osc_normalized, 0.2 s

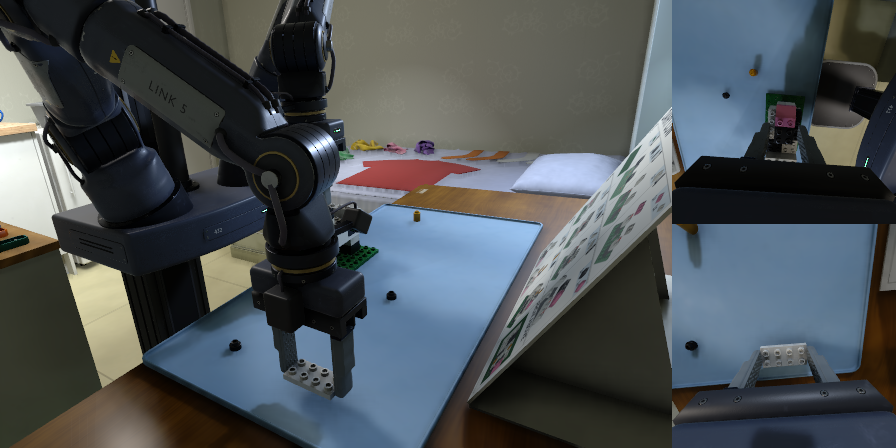R 555 -292 41, 0 0 -100, 100 -2 0, 63. L 388 -51 149, 0 0 -100, -100 0 0, 38. Base. Camera 801 -587 346, -53 77 -34, 83 55 -7

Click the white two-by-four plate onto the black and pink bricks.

[-0.082, 0.132, 0.096, 0.000, 0.000, 0.000, 0.04, 0.033, 0.244, 0.033, 0.000, 0.000, 0.000, 0.46, 0.000, 0.000, 0.000]
